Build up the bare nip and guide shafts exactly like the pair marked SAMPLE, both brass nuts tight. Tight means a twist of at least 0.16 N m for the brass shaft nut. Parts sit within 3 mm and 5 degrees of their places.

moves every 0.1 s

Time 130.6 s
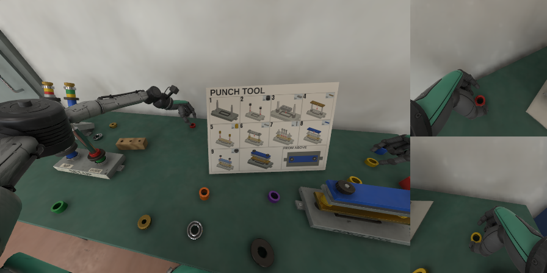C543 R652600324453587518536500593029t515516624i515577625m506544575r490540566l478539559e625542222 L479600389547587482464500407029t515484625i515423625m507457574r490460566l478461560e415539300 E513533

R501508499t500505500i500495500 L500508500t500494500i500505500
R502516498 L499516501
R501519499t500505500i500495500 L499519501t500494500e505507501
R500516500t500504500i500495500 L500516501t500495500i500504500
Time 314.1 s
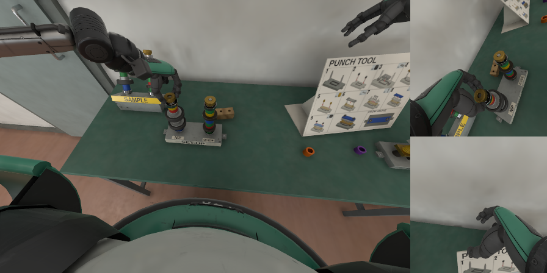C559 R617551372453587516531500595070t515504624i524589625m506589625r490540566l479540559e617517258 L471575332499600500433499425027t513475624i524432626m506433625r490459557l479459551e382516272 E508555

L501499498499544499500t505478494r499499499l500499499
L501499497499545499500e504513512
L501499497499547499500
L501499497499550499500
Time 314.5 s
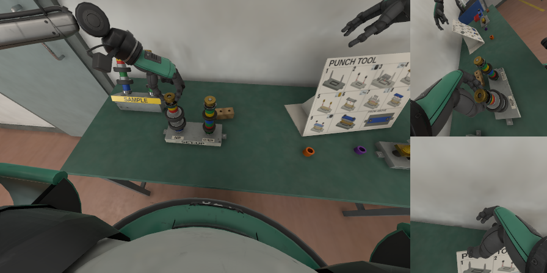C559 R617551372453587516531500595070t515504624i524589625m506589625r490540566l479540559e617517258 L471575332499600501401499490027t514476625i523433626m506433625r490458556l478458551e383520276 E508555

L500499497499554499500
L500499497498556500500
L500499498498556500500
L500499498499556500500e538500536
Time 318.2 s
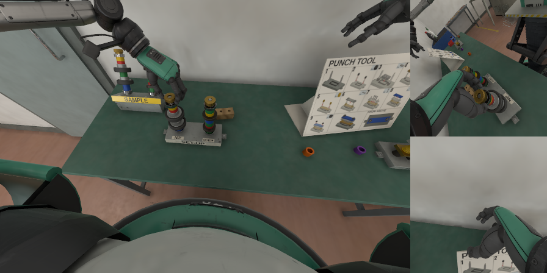C559 R617551372453587516531500595070t515504624i524589625m506589625r490540566l479540559e617517258 L471576332499600500404499529038t515480625i524427625m507427626r490460563l478460557e391514284 E508555

L501499499501446499500r500500502
L502499499501451499500r500500502l501500501
L502499499501456499500r500500502l501500501
L501499499500458500500i500501500e491506487
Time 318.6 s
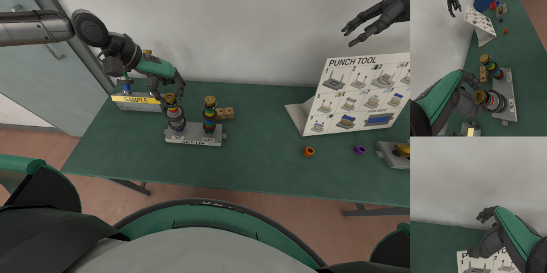C559 R617551372453587516531500595070t515504624i524589625m506589625r490540566l479540559e617517258 L471575332500600500412500453037t515479624i524427625m507427626r490460565l479460559e383514273 E508555

L500499500500457500500l500501501e496510495
L499500501500456500500e499511502
L499500501501454500500e506509512
L500500501500450500500
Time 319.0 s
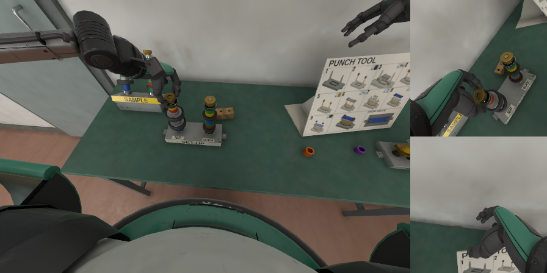C559 R617551372453587516531500595070t515504624i524589625m506589625r490540566l479540559e617517258 L471576332500600500458500409037t515479624i524428625m507427626r490460566l478461559e382519273 E508555

L500499500500446500500
L500499501500444501500
L500500501500444501500e543482543
L500500501500444501500e548480540
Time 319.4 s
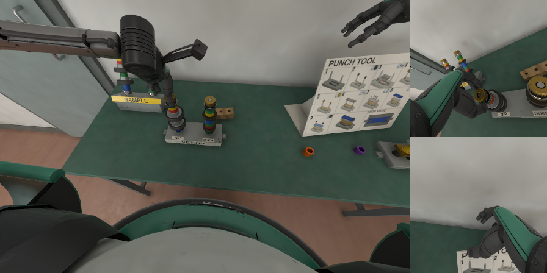C559 R617552372453587516531500595070t515504624i524589625m506589625r490540566l479540559e617517258 L471576332502600500535499406037t515479624i524428625m507427626r490460566l478461559e394514288 E508555

L500499500500444501500
L500500499499444502500e549484529
L500500499499444502500e550473520
L499499500499443501500e548467511
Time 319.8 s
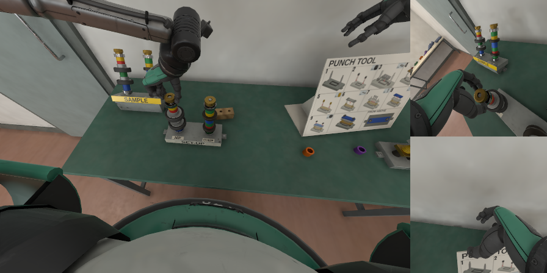C559 R617551372453587516531500595070t515504624i524589625m506589625r490540566l479540559e617517258 L471576332501600501592500461037t515479624i524428625m507427626r490460566l478461559e414506299 E508555

L500499499499447501500e539475506
L500499500499455501500e529485504
L500500499498462501500e531475497
L500500499499471500500e535463489
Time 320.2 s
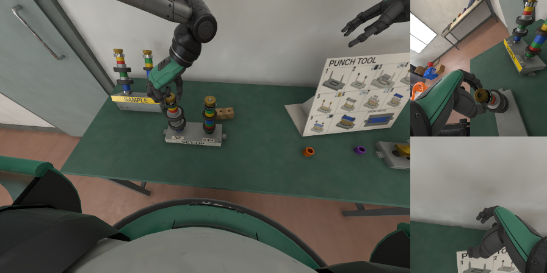C559 R617551372453587516531500595070t515504624i524589625m506589625r490540566l479540559e617517258 L471576331500600499599500517037t515479624i524428625m507427626r490460566l478461559e428496300 E508555

L500498500501484500500
Le509491496
hold
hold
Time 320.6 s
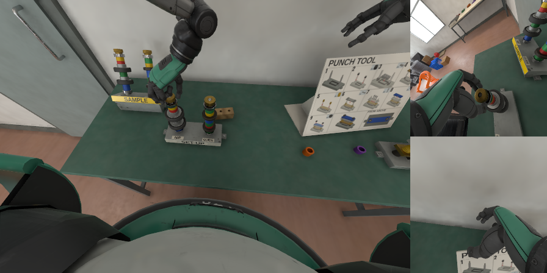C559 R617551372453587516531500595070t515504624i524589625m506589625r490540566l479540559e617517258 L471575332500600500595500531037t515479624i524428625m507427626r490460566l478461559e435489298 E508555

L499500500499503500500t500495500i500504500m499506499
L499500500499507499500
L500499499500511499500i500504500m500506500
L499499499500517500500t500501500i500505500m500505500
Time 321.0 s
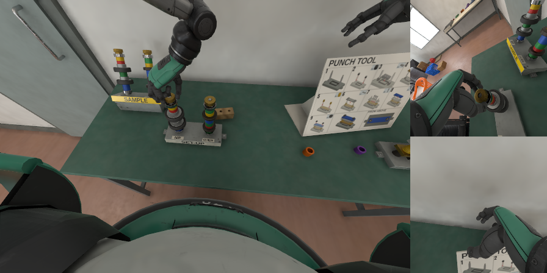C559 R617551372453587516531500595070t515504624i524589625m506589625r490540566l479540559e617517258 L471575332501600500597499522031t516477625i524431625m506432625r490460566l478461559e433489297 E508555

L499500500500532500500t499496499i500501499m500501499
L500500500500547500500t500487497i499504499m500504498r500500498l501499498
L501500500500554500500t501478494i499507498m500507497r500500497e466503492
L500500500501556499500t501477494i499510498m500509497r500500497l501499497e450518493
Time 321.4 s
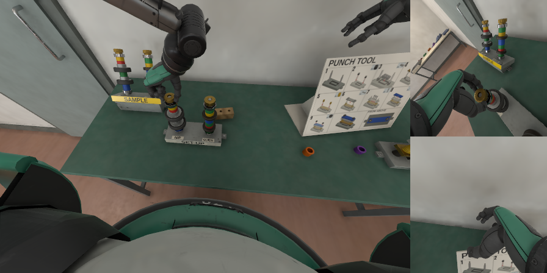C559 R617551372452587516531500595070t515504624i524589625m506589625r490540566l479540559e617517258 L471575332500600499593500463028t516475624i524431625m506432625r490460564l479460558e425487295 E508555

L500500500501555499500i499511497m500510496r500500497e444524490
L500499500501555499500t500480494r500500497l500500498e443528484
L501500500500556500500r500500497l500500498e441535478
L502499499500556500500r500500497l500500498e441541471
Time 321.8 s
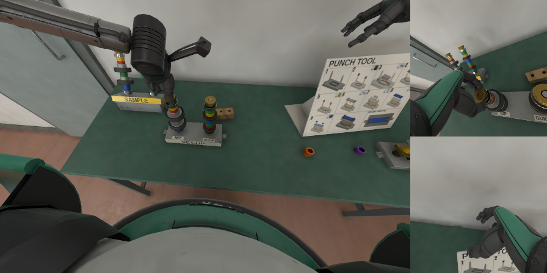C559 R617551372453587516531500595070t515504624i524589625m506589625r490540566l479540559e617517258 L471576332500600499528499404027t515474624i524431625m506432625r490460560l479460555e402499288 E508555

L501499499501555499500
L501499499500555499500m500512496r500499497l500499498
L501499499500552500500
L502499499500549499500t503481495l500499498
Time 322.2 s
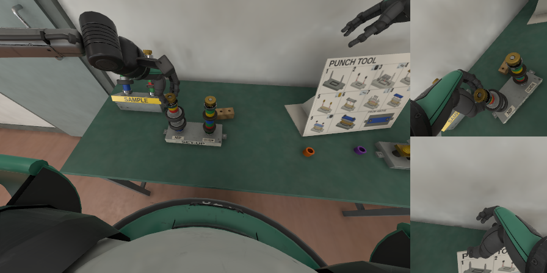C559 R617551372453587516531500595070t515504624i524589625m506589625r490540566l479540559e618517258 L471576332499600500454499411027t514474624i524431625m506432625r490459557l478459552e384513275 E508555

L502499498500546499500
L502499498500544499500t504480495r500499499l500499499
L502499498499544499500e501510505
L501499498499546500500
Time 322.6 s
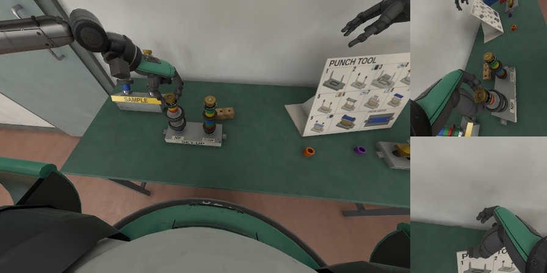C559 R617551372453587516531500595070t515504624i524589625m506589625r490540566l479540559e617517258 L471576332500600500414500449028t514475624i524432625m506432625r490458556l478458551e382518272 E508555

Re501500500 L501499498499548500500r500498499e510510520
L501499498499551500500
L501499497499554499500
L501499497499556499500
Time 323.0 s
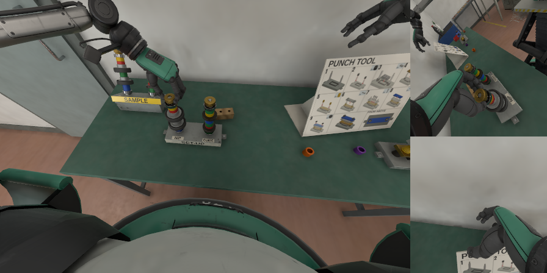C559 R617552372453587516531500595070t515504624i524589625m506589625r490540566l479540559e617517258 L471576332500600501404500529028t515475624i524432625m506432625r490457556l478458551e388522282 E508555

L500499498499556500500e535499538
L500499498499556500500
L500499498499556501500t504479494e541497533
L500499498499556501500e542491528
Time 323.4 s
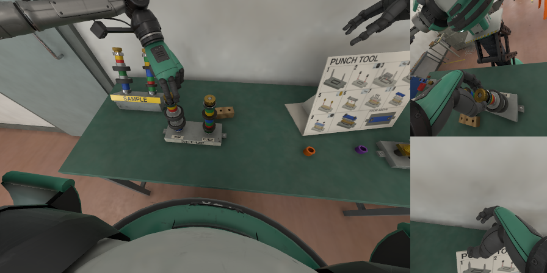C559 R617551372453587516531500595070t515504624i524589625m506589625r490540566l479540559e617517258 L471575332501600500454500589028t516475624i524432625m506433625r490457556l478458551e402521296 E508555

L499499498500556501500
L499499499500556501500e536493518
L499499499500556501500e532488513
Re499499500 L499499499500556501500e529477508
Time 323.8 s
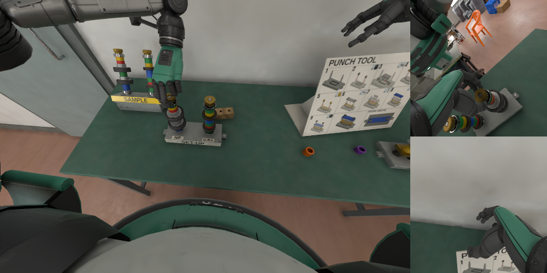C559 R617552372453587516531500595070t515504624i524589625m506589625r490540566l479540559e617517258 L471576332501600500533500594028t517475625i524432625m506433625r490457556l478458551e417518304 E508555

L498499499500555501500e521477503
L498499500500540501500
L499499500499518500500
L499499500500504500500
